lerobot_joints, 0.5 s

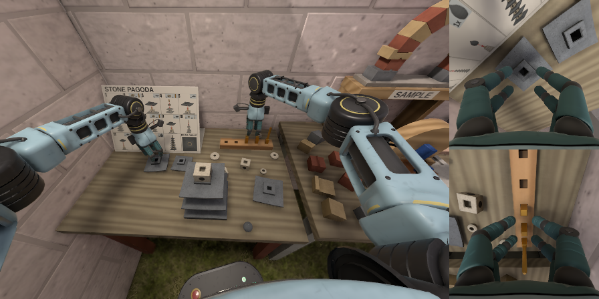R joints 95 29 -103 51 100 -84 36, 620 -266 806, 0 0 -100, 96 -27 0, 24, tips 18 -21 132, 19 20 131, -19 20 131, -19 -20 131. L joints 92 23 -103 56 -82 81 -111, 606 179 777, 0 0 -100, -80 -60 0, 36, tips 19 26 131, 19 -26 131, -19 -26 131, -19 26 131. Torso joints 553. Base. Camera 132 -19 1252, 66 -16 -74, -23 -97 0
{"right_j1.pos": 94.7, "right_j2.pos": 29.2, "right_j3.pos": -103.4, "right_j4.pos": 50.5, "right_j5.pos": 100.2, "right_j6.pos": -83.8, "right_j7.pos": 36.3, "right_grip.pos": 22, "right_thumb_x.pos": 18.4, "right_thumb_y.pos": -20.5, "right_thumb_z.pos": 131.6, "right_index_x.pos": 18.6, "right_index_y.pos": 20.1, "right_index_z.pos": 131.1, "right_middle_x.pos": -18.6, "right_middle_y.pos": 19.7, "right_middle_z.pos": 131.1, "right_ring_x.pos": -18.6, "right_ring_y.pos": -19.6, "right_ring_z.pos": 131.3, "left_j1.pos": 91.8, "left_j2.pos": 22.6, "left_j3.pos": -102.7, "left_j4.pos": 55.8, "left_j5.pos": -81.9, "left_j6.pos": 80.9, "left_j7.pos": -111.1, "left_grip.pos": 32, "left_thumb_x.pos": 18.6, "left_thumb_y.pos": 26.3, "left_thumb_z.pos": 131.0, "left_index_x.pos": 18.6, "left_index_y.pos": -26.0, "left_index_z.pos": 131.0, "left_middle_x.pos": -18.6, "left_middle_y.pos": -26.0, "left_middle_z.pos": 130.9, "left_ring_x.pos": -18.6, "left_ring_y.pos": 26.0, "left_ring_z.pos": 130.9, "t1.pos": 552.6, "forward.pos": 0.0, "left.pos": 0.0, "turn_left.pos": 0.0}

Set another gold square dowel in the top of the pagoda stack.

{"right_j1.pos": 91.5, "right_j2.pos": 28.8, "right_j3.pos": -103.4, "right_j4.pos": 50.0, "right_j5.pos": 99.2, "right_j6.pos": -80.9, "right_j7.pos": 36.2, "right_grip.pos": 20, "right_thumb_x.pos": 18.4, "right_thumb_y.pos": -17.5, "right_thumb_z.pos": 131.6, "right_index_x.pos": 18.6, "right_index_y.pos": 17.5, "right_index_z.pos": 131.1, "right_middle_x.pos": -18.6, "right_middle_y.pos": 17.3, "right_middle_z.pos": 131.1, "right_ring_x.pos": -18.6, "right_ring_y.pos": -17.3, "right_ring_z.pos": 131.3, "left_j1.pos": 91.8, "left_j2.pos": 22.6, "left_j3.pos": -102.7, "left_j4.pos": 55.7, "left_j5.pos": -81.9, "left_j6.pos": 80.9, "left_j7.pos": -111.1, "left_grip.pos": 32, "left_thumb_x.pos": 18.6, "left_thumb_y.pos": 26.6, "left_thumb_z.pos": 131.4, "left_index_x.pos": 18.6, "left_index_y.pos": -26.0, "left_index_z.pos": 131.0, "left_middle_x.pos": -18.6, "left_middle_y.pos": -26.0, "left_middle_z.pos": 130.9, "left_ring_x.pos": -18.6, "left_ring_y.pos": 26.4, "left_ring_z.pos": 131.0, "t1.pos": 552.6, "forward.pos": 0.0, "left.pos": 0.0, "turn_left.pos": 0.0}
